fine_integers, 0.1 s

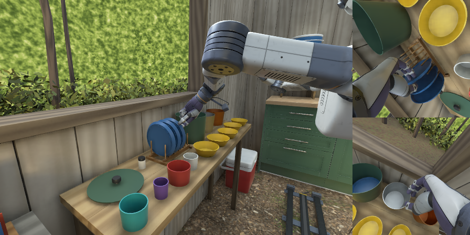R 638 -280 285, 0 26 -97, 100 0 0, 20, tips 15 29 125, 24 65 126, 6 64 125, -10 40 67, -21 39 60. L 622 176 157, 42 74 -53, -48 67 56, 15, tips 15 -31 124, 23 -62 126, 7 -62 126, -10 -40 66, -22 -39 59. Base. Camera 226 785 362, 55 -80 -24, -82 -57 0
63830,-28014,28516,-20808,-20832,-2710,2018,1505,2921,12453,2365,6454,12556,648,6423,12546,-998,4013,6658,-2104,3947,5982,62248,17582,15666,-3865,22763,9940,1529,1530,-3135,12434,2332,-6160,12585,670,-6168,12551,-1021,-4014,6566,-2176,-3948,5940,0,0,0

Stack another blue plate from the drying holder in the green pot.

63809,-28043,28497,-20810,-20832,-2714,1980,1514,2916,12454,2373,6442,12519,646,6441,12553,-1012,4097,6610,-2153,3949,5965,62388,17840,15426,-3887,22758,9936,678,1530,-3572,12433,2329,-5578,12579,669,-5635,12547,-1026,-4004,6565,-2093,-3958,5885,0,-5,0
